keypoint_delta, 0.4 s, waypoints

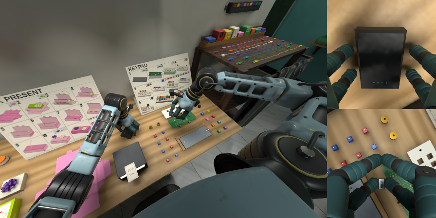R 54 416 330, -44 90 0, 1 0 100, 0, tips 19 -6 130, 19 7 130, -19 10 131, -19 -11 131. L -195 541 320, 0 100 0, 96 0 -30, 68, tips 19 42 131, 19 -43 131, -19 -43 131, -19 42 131. Base. Head -29 49. Camera 565, 0 75 66, 100 0 0

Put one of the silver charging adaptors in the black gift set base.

R500500500500500500500500500t500502499i500497498m500494497r500507497 L500501500482500505517500494t500490500i500509500m500509500r500491500 B500500500
